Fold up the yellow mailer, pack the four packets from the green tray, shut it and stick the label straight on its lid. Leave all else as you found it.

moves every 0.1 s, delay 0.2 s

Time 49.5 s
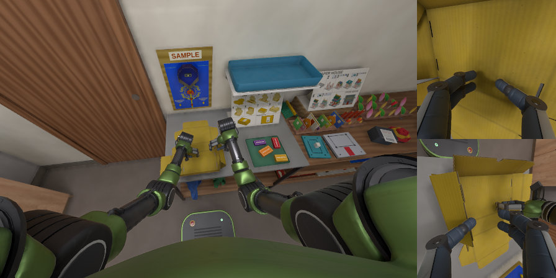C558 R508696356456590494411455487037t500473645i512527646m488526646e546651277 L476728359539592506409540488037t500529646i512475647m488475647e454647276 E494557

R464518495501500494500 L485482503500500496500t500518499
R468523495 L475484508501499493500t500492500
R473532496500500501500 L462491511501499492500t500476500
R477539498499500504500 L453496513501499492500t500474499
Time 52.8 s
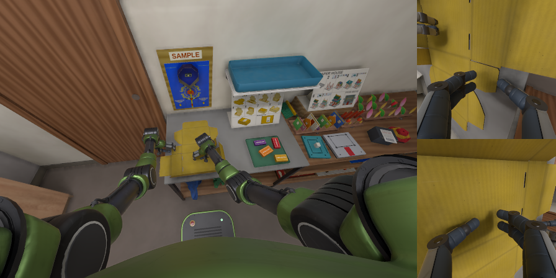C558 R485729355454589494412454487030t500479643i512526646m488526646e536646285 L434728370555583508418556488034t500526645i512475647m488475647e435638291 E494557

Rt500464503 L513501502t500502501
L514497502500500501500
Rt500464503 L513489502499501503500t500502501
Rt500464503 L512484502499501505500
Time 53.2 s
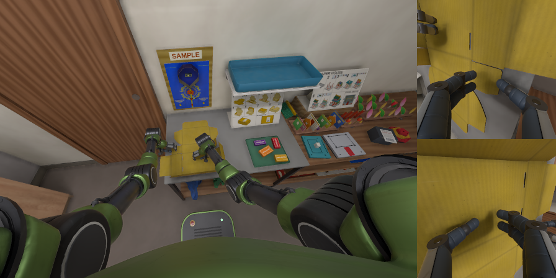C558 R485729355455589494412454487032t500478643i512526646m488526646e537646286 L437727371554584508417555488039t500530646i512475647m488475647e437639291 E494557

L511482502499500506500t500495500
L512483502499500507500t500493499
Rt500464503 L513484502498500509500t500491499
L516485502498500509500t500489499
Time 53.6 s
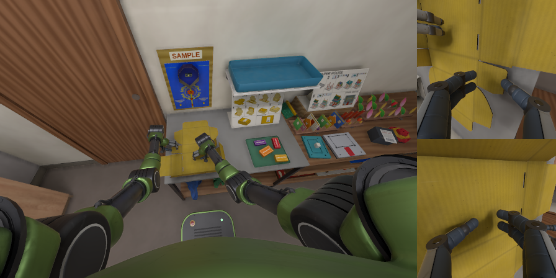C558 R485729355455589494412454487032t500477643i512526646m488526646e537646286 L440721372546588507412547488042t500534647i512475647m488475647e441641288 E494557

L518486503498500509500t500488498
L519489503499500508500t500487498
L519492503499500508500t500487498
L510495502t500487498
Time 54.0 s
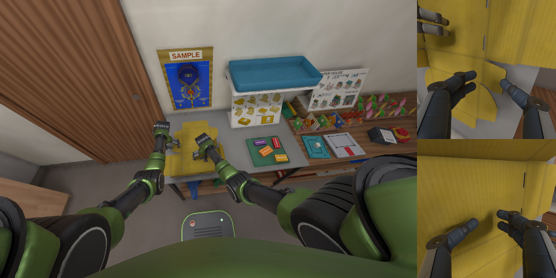C558 R485729355455589494412454487032t500477643i512526646m488526646e537646286 L444715372534594505407535487039t500531646i512475647m488475647e445642288 E494557

R503517495 L493499499499500500500t500488498
Rt500463502 L476509497500500495500t500491498
L465524496501500493500t500497499
L467533496501500492500t500506501
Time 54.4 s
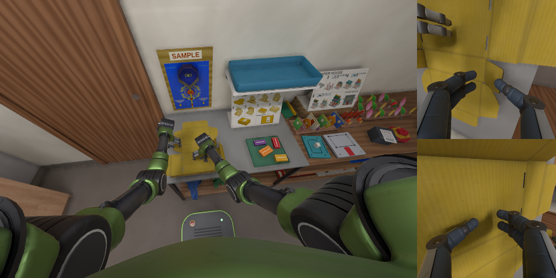C558 R484729355454589494412454487031t500478643i512526646m488526646e536646285 L440716371534594505407534487027t500519644i512475647m488475647e444642287 E494557

L480533498501500493500t500508502
L496524501501500493500
Rt500463503 L511513502501500491500
L519501503501500491500t500502500
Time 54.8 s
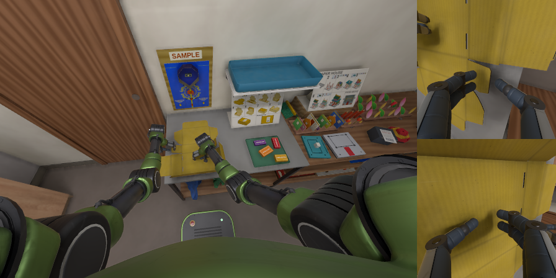C558 R485729355454589494412454487032t500477643i512526646m488526646e537646285 L434726371542591506410542487033t500525646i512475647m488475647e440640289 E494557

L522491504501500495500
L525482504500500500500
L530476505500500502500
L536476505
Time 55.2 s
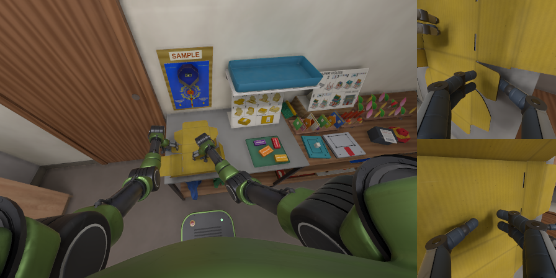C558 R485729355454589494412454487032t500477643i512526646m488526646e537646285 L442722372548588507413548488036t500528646i512475647m488475647e441641289 E494557

L541482506
Rt500464503 L544492506
L545504507t500498500
L541514506
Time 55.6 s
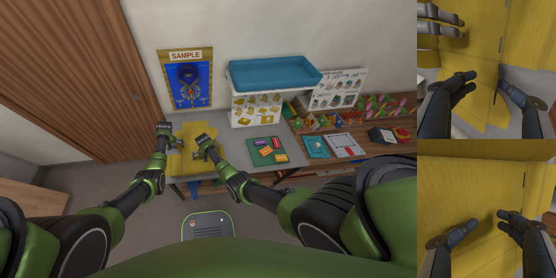C558 R485729355454589494412454487032t500477643i512526646m488526646e537646285 L456717374547588507413547488036t500528646i512475647m488475647e446642288 E494557

L533521505
L520515502500500501500
L504496499500499502500
L491481487500496502500t500499499
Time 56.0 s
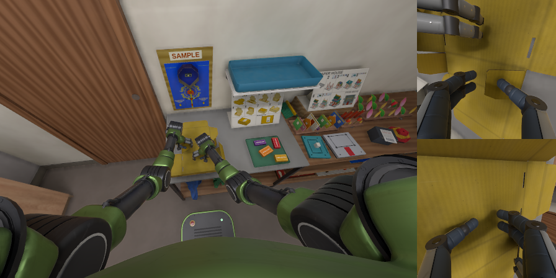C558 R484729355454589494412454487032t500477643i512526646m488526646e536646285 L467722375546588507412547488035t500527646i512475647m488475647e451639292 E494557

L485476469500491500500
L481479454500489496500t500505500i500495500m500495500
L475484448501491492500t500507500
L469488448502496489500t500506501i500495500m500495500
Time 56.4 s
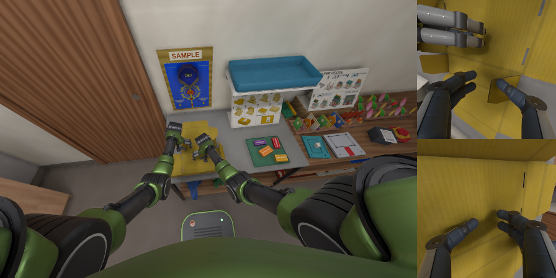C558 R484729355454589494412454487032t500477643i512526646m488526646e536646285 L463715366545589511414546480035t500527645i512474647m488474647e449647278 E494557

L463491449503499487500t500503500
L461493450503501486500
L462495451503501485500
L465498450503501486500
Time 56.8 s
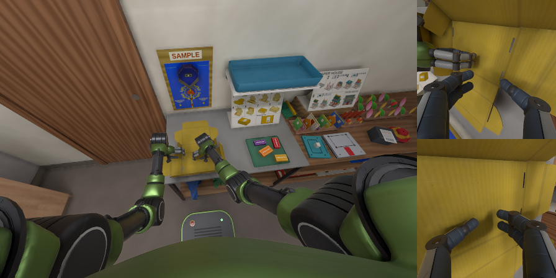C558 R485729355454589494412454487032t500477643i512526646m488526646e537646286 L451710347557580516422560479046t500532645i512469647m488469647e445654257 E494557

L469503448503500487500
L475508446503500488500
L482512446502500489500
L494515453502502491500
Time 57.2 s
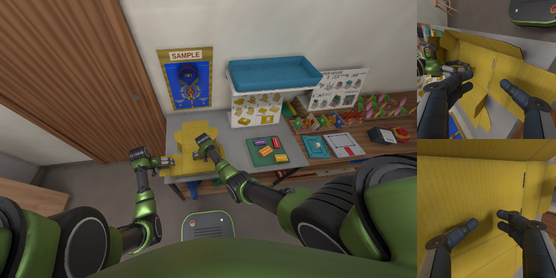C558 R485729355454589494412454487032t500477643i512526646m488526646e537646286 L439710328570568519434573483046t500532645i512469647m488469647e446656242 E494557

Rt500465503 L511518466501508494500
L526518484500511497500
L533514503499509499500
L528509519499505500500
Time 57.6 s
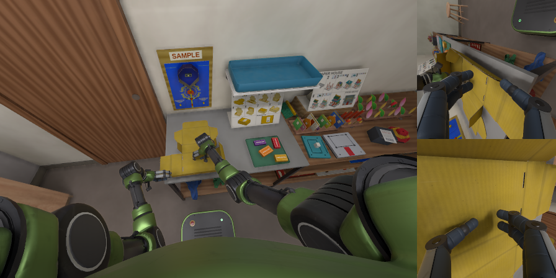C558 R485729355454589495412454487032t500477643i512526646m488526646e537646286 L441716314578561515440579489046t500532645i512469647m488469647e450656234 E494557

L515504531
L505501538
L504499541
L510499540t500499500
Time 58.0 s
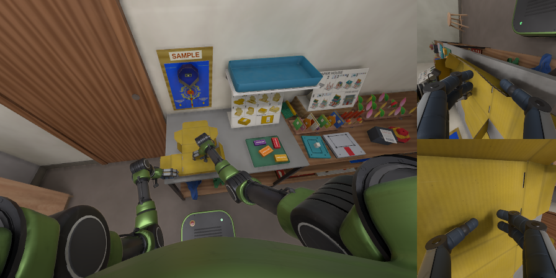C558 R484729355454589494412454487032t500477643i512526646m488526646e536646286 L448718323578561511439579491046t500533645i512469647m488469647e447656240 E494557

L519499536
L527499529
L534499521
L538500511
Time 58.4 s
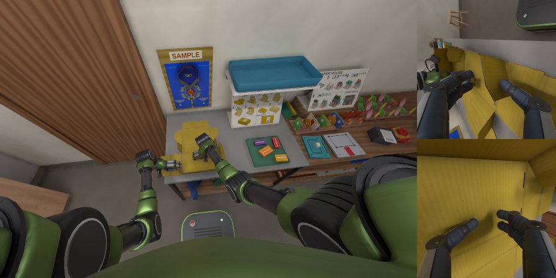C558 R485729355454589494412454487032t500477643i512526646m488526646e537646286 L454717335578561511439579491046t500532645i512469647m488469647e444655250 E494557

L540502500
L536502491
L529502487
L516500492500500500500
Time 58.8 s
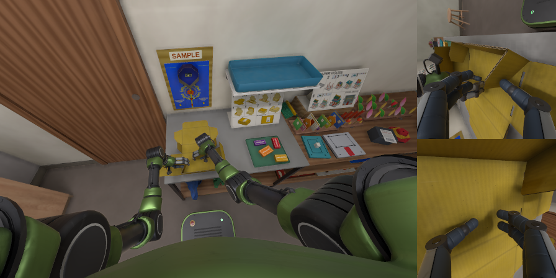C558 R485729355454589494412454487032t500477643i512526646m488526646e536646285 L467718337578562511439579491046t500532645i512469647m488469647e446655248 E494557

L498497505500500502500
L480494518500500504500i500501500m500501500
Rt500466503 L465493528499500507500t500492499i500507499m500507499
L460494529498500509500t500481495i500515496m500515496
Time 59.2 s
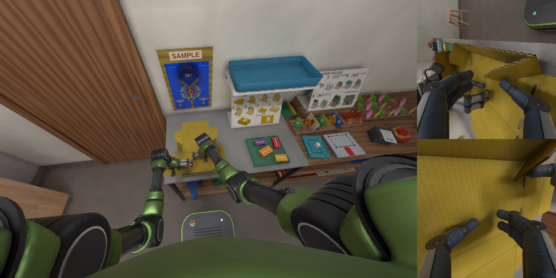C558 R484729355454589494412454487032t500477643i512526646m488526646e536646286 L466716338576564511436577491045t500532645i512469647m488469647e446655248 E494557

L464496525498500509500t500471489i500523493m500523493
L475498516499500507500t500475490i500521493m500521493
L487499509t500511504i500492503m500492503
Rt500466504 Li500485505m500485505
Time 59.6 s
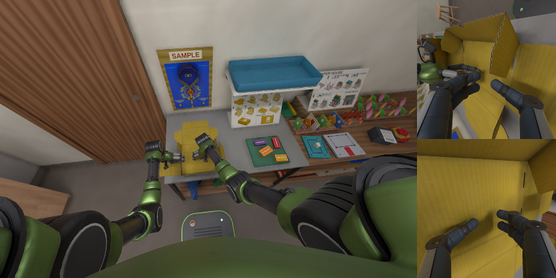C558 R485729355454589494412454487032t500477643i512526646m488526646e537646285 L455715345570571510430571490001t500507637i512489641m488489641e444654257 E494557

Lt500521508
hold
hold
hold
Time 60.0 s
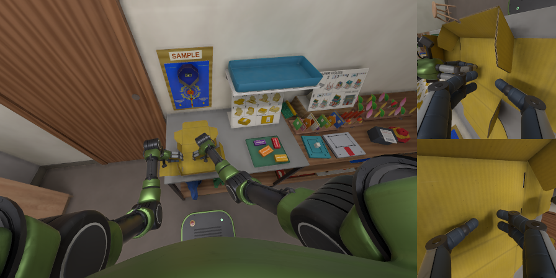C558 R485729355454589494412454487032t500477643i512526646m488526646e536646285 L454715346569572510429570490035t500527645i512474646m488474646e444654258 E494557

hold
L501501501
L502502502
hold
L501501502
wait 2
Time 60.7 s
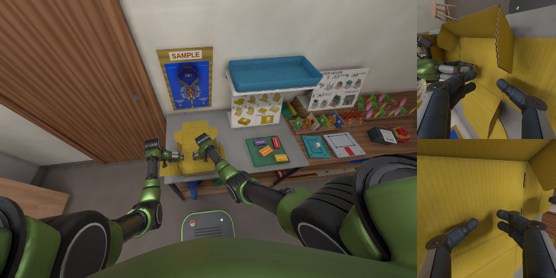C558 R485729355454589494412454487032t500477643i512526646m488526646e536646285 L454715346569572510429570490035t500527645i512474646m488474646e444654258 E494557

L491501499500500501500
L481502497499500503500
L465504495499500504500
L454505494499500505500
L446507493499500506500
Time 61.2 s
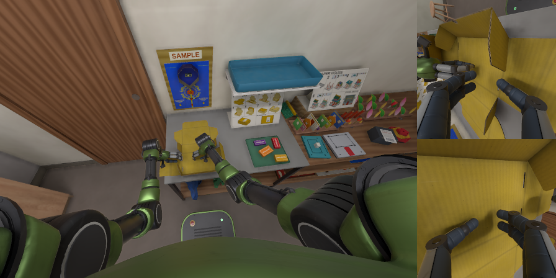C558 R485729355454589494412454487032t500478643i512526646m488526646e536646285 L448715345567574510427568490035t500527645i512474646m488474646e443654258 E494557

L445510493499500506500
L446517495
L450522497500500501500
L459522499500500499500
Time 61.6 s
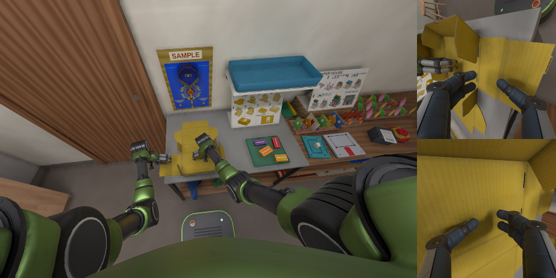C558 R485729355454589494412454487032t500477643i512526646m488526646e537646285 L428719342563577509423563489035t500527645i512474646m488474646e439653260 E494557

L471519500
L485519500
L494521501500500500500
L500523501
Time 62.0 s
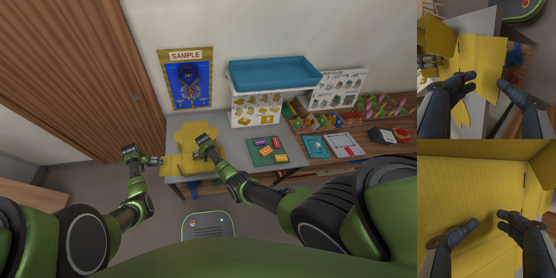C558 R485729355454589494412454487032t500477643i512526646m488526646e537646285 L416726341564576509424564489035t500527645i512474646m488474646e433651265 E494557

L503521502
L514515503
L525505504500500501500
L526489504500500503500
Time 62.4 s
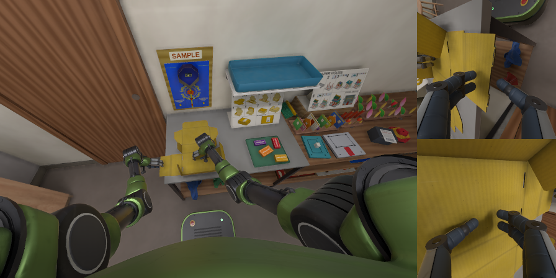C558 R485729355454589494412454487032t500477643i512526646m488526646e537646285 L417734342564576509425565489035t500527645i512474646m488474646e432650267 E494557

L519474503499500505500
L516460503499500507500
L519454503499500508500
L526453505499500508500
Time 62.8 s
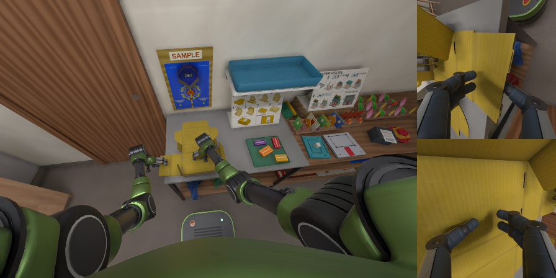C558 R485729355454589494412454487032t500477643i512526646m488526646e537646285 L424726343560580509421560489036t500527645i512474646m488474646e437652263 E494557

L532455508498500509500
L539459511498500508500
L544464514498500507500
L548472515499500504500
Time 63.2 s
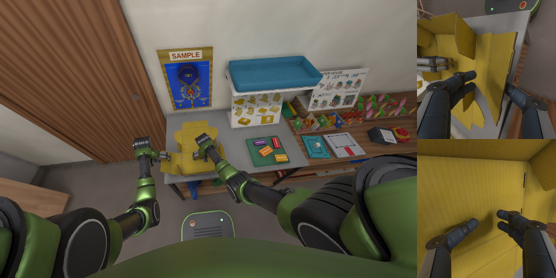C558 R485729355454589494412454487032t500477643i512526646m488526646e537646286 L435710345550586508415551488037t500528646i512474646m488474646e443653260 E494557

L551479516
L553488517t500498500
L553494517
L546499515
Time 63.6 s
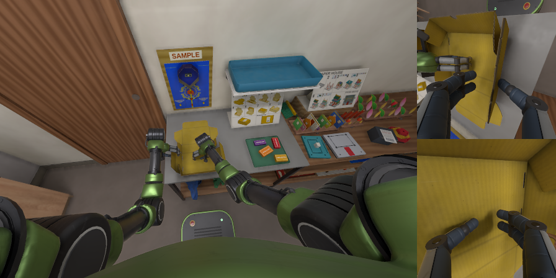C558 R485729355454589494412454487032t500477643i512526646m488526646e536646285 L452701350546588507413547487036t500528646i512474646m488474646e446652263 E494557

L534501512500500500500
L513502511500500501500
L492501512500500502500
L472501517499500504500t500498499
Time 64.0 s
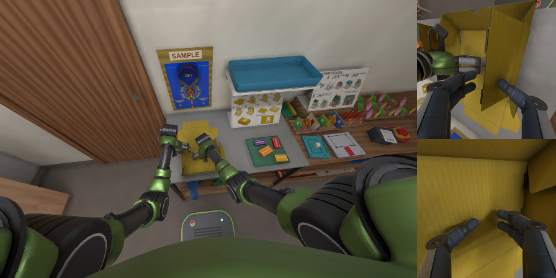C558 R484729355454589494412454487032t500478643i512526646m488526646e536646285 L465700355546589507412546487036t500528646i512474646m488474646e449651268 E494557

L459501522499500506500
L455502528499500508500
L458504531499500509500i500504500m500504500
L471509534498500512500t500501500
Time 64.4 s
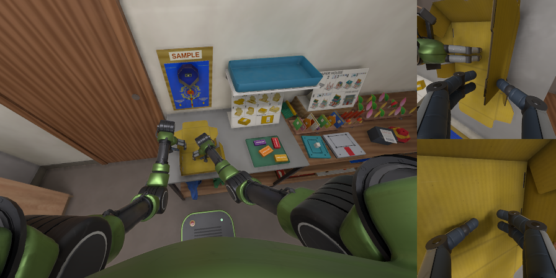C558 R485729355454589494412454487032t500478643i512526646m488526646e537646285 L451701363539592506409539487035t500526645i512474646m488474646e447648275 E494557

Rt500465503 L485515535498500515500i500504500m500504500
L499521526498500516500t500498500i500501500m500501500
L507522513499500514500t500487497i500508498m500508498
L507516504499500509500t500498500i500502500m500502500
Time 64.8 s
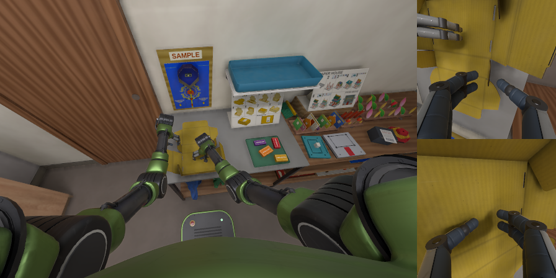C558 R485729355454589494412454487032t500478643i512526646m488526646e537646285 L445706373525597503404525486031t500526645i512478646m488478646e448642288 E494557

Rt500465504 L504508501t500499500i500500501m500500501
Lt500492498i500507498m500507498
L500501500t500500501i500499500m500499500
Lt500496499i500505499m500505499
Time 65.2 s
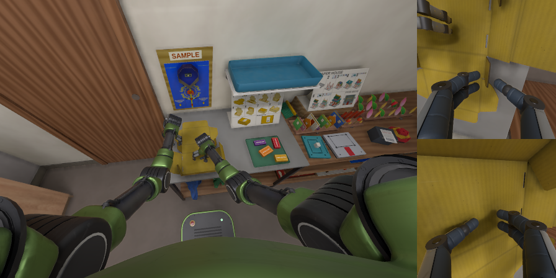C558 R484729355454589494412454487031t500478643i512526646m488526646e536646285 L446710374517598503403517486023t500521644i512481646m488481646e450640290 E494557

L500501500t500504502i500496501m500496501
L501505501i500497501m500497501
L501510501
L502517501
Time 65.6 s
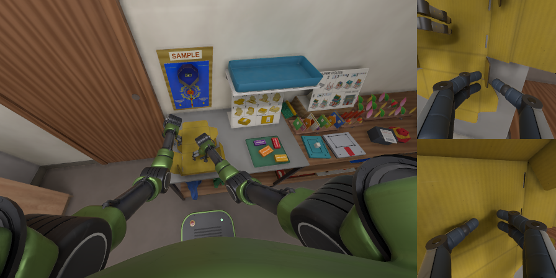C558 R485729355454589494412454487031t500478643i512526646m488526646e536646285 L446710374517598503403517486021t500520645i512481646m488481646e450640290 E494557

L502522502
L502521501
L502516501
L501509500
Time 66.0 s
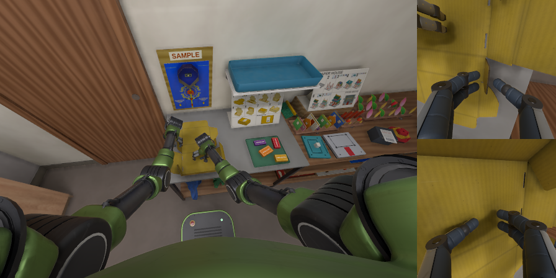C558 R485729355454589494412454487031t500478643i512526646m488526646e536646285 L447717374517598503403517486023t500520645i512480646m488480646e450639292 E494557

hold
L500502501
L500501501t500496500i500503500m500503500
Li500504500m500504500
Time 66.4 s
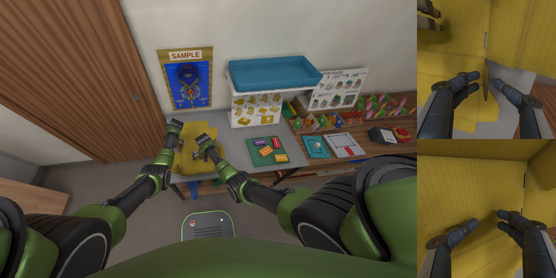C558 R485729355454589494412454487031t500478643i512526646m488526646e536646285 L447719374517598503403517486023t500520645i512480646m488480646e450639292 E494557

Lt500495500i500504500m500504500
Lt500495500i500504500m500504500
Lt500495500i500504500m500504500
Lt500495500i500504500m500504500
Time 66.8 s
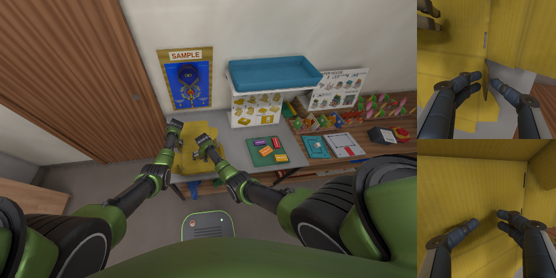C558 R485729355454589494412454487031t500478643i512526646m488526646e536646285 L447719374517598503403517486014t500516645i512484646m488484646e450639292 E494557

Lt500495500i500504500m500504500
Lt500495500i500504500m500504500
Lt500495500i500504500m500504500
Lt500495500i500505500m500505500
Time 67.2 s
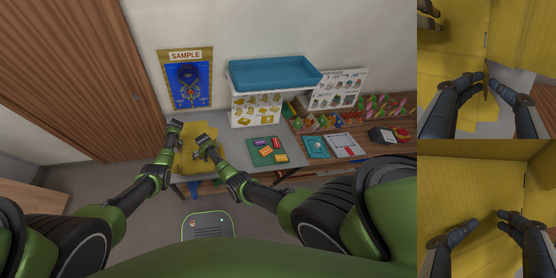C558 R485729355454589494412454487031t500478643i512526646m488526646e536646285 L447719374517598503403517486004t500510645i512489646m488489646e450639292 E494557

L501501500t500499500i500505500m500505500
L506500497t500494497i500504498m500504498
L511499492t500482490i500513494m500513494
L513498484t500472481i500520488m500520488
Rt500464503 L512499476t500471480i500522487m500522487
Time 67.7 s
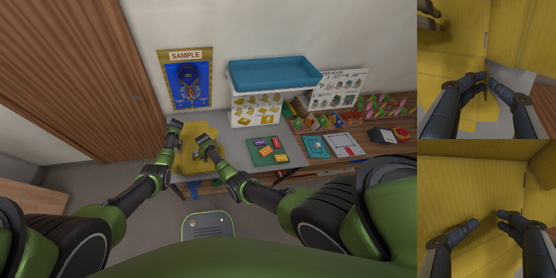C558 R485729355454589494412454487031t500478643i512526646m488526646e536646285 L448718373517598503403517486000t500508646i512491647m488491647e451640291 E494557

L509503470500500500500t500472481i500523487m500523487
L507507467501500500500t500474483
L505512466503500500500t500475484i500525486
L505517466506501501500
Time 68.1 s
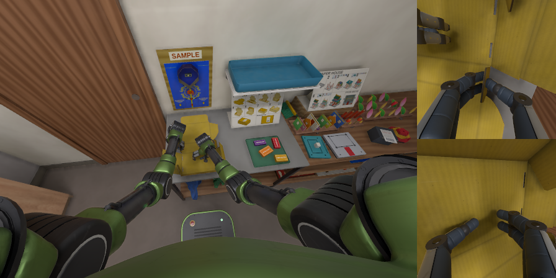C558 R485729355454589494412454487031t500478643i512526646m488526646e536646285 L452717366517598505402517486000t500504643i512491647m488491645e452646280 E494557

L504523469511501502500
L504526472514500502500t500477486i500527484m500525488
L503528476514500502500
R502515495 L502527481513500502500
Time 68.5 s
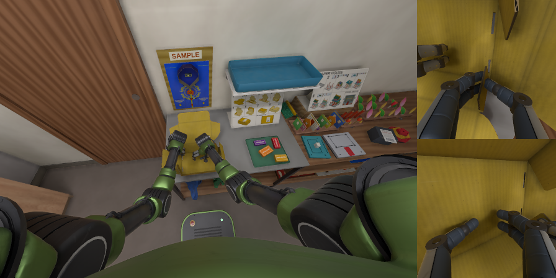C558 R484729355454589494412454487032t500478643i512526646m488526646e536646286 L453722357515597517402517489000t500503642i512490647m488490645e451652263 E494557

R502507497 L501520488508500501500
R502497499 Lt500478488i500528483
R503487500t500466503
R504481500t500465500i500506501m500505501
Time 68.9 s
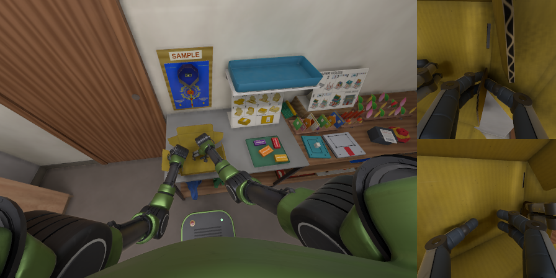C558 R484728355454589494412454487038t500472645i512526646m488526646e537646285 L454728351513594533402517491000t500503642i512490647m488490646e450655252 E494557

R503481498500504501500t500465495i500514500m500514500
R499481498500508501500t500478494
R496478496500514501500t500511500
R495475495500519502500t500525503i500504500m500504500 Lt500479488i500529482m500526487
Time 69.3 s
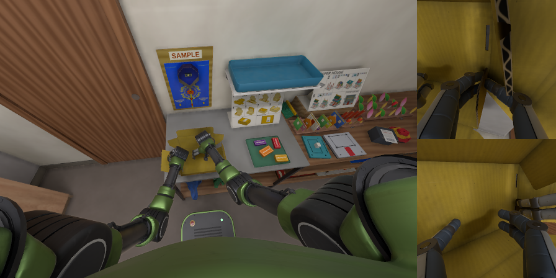C558 R485722354453588495412453490081t500435644i512533647m488533647e538648281 L454728351513594533402517491000t500503642i512490647m488490646e450655250 E494557

R499474491500521503500t500526503
R505475488500522503500
R511479484501522503500
R515481481501522504500
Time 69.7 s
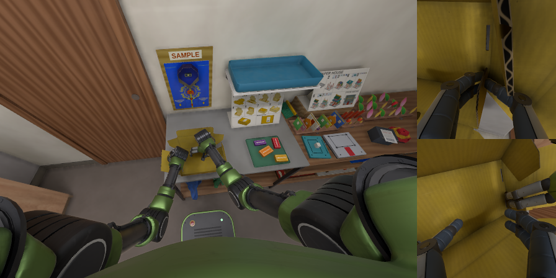C558 R484713352451587506413451510068t500455646i512540647m488540647e541650276 L454728351513594533402517491000t500503642i512490647m488490646e450655250 E494557

R517483480501522504500t500501500
R519484481500522505500 Lt500480489i500530481
R521486482500522505500
R524489484500521505500
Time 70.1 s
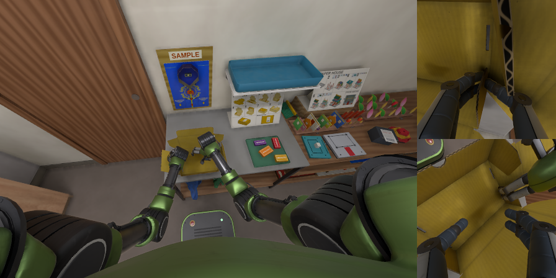C558 R489706346451585521422447533065t500458646i512540647m488540647e547654265 L454728351513594533402517491000t500503642i512490647m488490646e450655251 E494557

R526493486499521506500
R529495488498521506500
R530498489498521507500
R531499490497521507500
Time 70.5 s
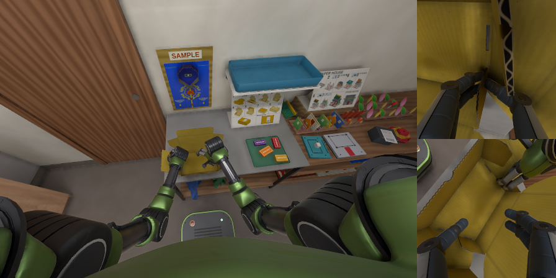C558 R498702341453582534437442552065t500458646i512540647m488540647e554656255 L454728351513594533402517491000t500503642i512490647m488490646e450655251 E494557

R532500490497521507500 Lt500481490i500530480
R532499491497522507500
R532500491498522507500
R532500491498521507500
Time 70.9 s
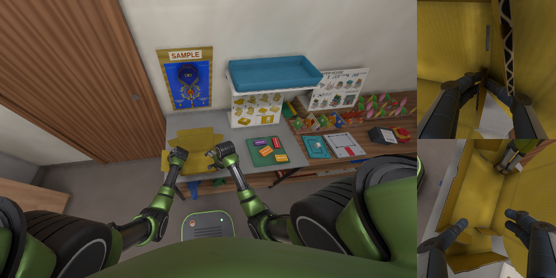C558 R509701338456579543459440569065t500458646i512540647m488540647e558656245 L454728351513594533402517491000t500503642i512490647m488490646e450655251 E494557

R532501492497521507500
R531503493496520508500
R530505496495519509500 Lt500481491i500531479
R530507498493519510500
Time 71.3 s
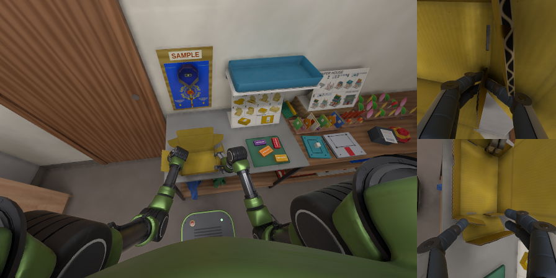C558 R523702335463577552488440579065t500458646i512540647m488540647e560655237 L454728351513594533402517491000t500503642i512490647m488490646e450655251 E494557

R530510500492518510500
R528511501492517511500 L500506498
R523510502493514510500
R518507501495511507500
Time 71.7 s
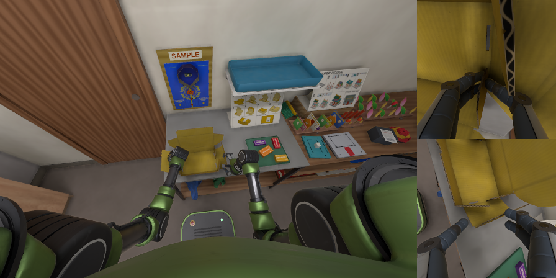C558 R534705335464577553514448584065t500458646i512540647m488540647e557655235 L454728351513594533402517491000t500503643i512490647m488491646e450655251 E494557

R510504501497506504500
R504502500
hold
hold
